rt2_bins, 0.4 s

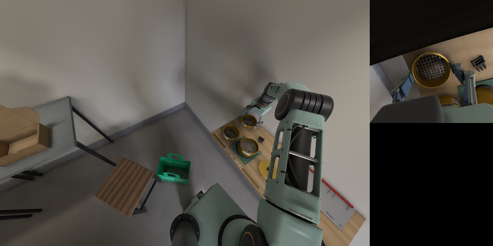R 624 278 849, 0 1 -100, -17 -98 -1, 103. Base. Camera -35 189 1563, 35 42 -84, 77 -64 0

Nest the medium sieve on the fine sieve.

0 125 126 152 127 129 132 83 128 128 128
